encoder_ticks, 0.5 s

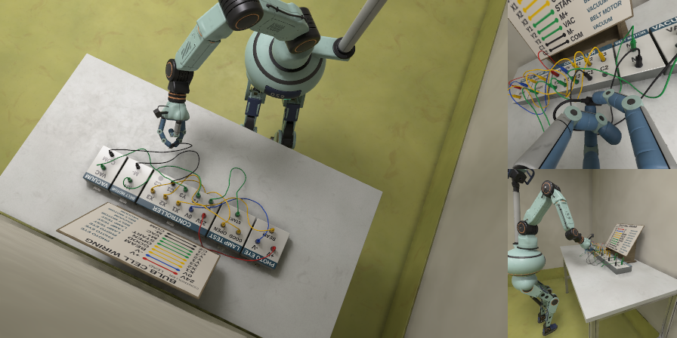R joints 62 34 118 102 53 3, 382 -385 144, 82 -1 -57, -51 -46 -73, 17, tips 0 27 100, 11 2 142, -11 3 143. Torso joints 269. Base. Camera 889 -211 1531, -31 8 -95, -9 99 11
2751,2430,3395,3211,2653,2088,17,0,27,100,11,2,142,-11,3,143,269,0,0,2048

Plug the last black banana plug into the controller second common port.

2733,2448,3384,3290,2646,2289,2,0,27,100,-3,0,135,3,0,135,269,0,0,2048
